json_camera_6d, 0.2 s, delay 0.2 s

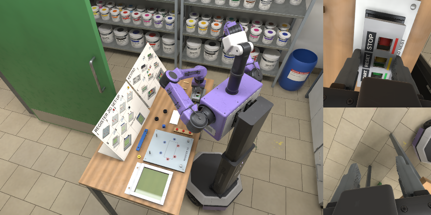R 521 -470 1880, 4 63 78, 40 70 -59, 62. L 269 -112 1709, 4 63 77, 95 22 -23, 53. Base. Camera 1321, -4 -63 -78
{"right": {"position": [0.521, -0.470, 1.880], "rotation": [0.916, -0.333, 0.223, 0.399, 0.704, -0.587], "gripper": 0.062}, "left": {"position": [0.269, -0.112, 1.709], "rotation": [0.318, -0.743, 0.589, 0.947, 0.222, -0.231], "gripper": 0.053}, "base": [0.000, 0.000, 0.000]}

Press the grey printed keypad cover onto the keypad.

{"right": {"position": [0.521, -0.470, 1.879], "rotation": [0.916, -0.333, 0.223, 0.399, 0.704, -0.587], "gripper": 0.062}, "left": {"position": [0.271, -0.109, 1.712], "rotation": [0.317, -0.746, 0.586, 0.947, 0.218, -0.234], "gripper": 0.044}, "base": [0.000, 0.000, 0.000]}
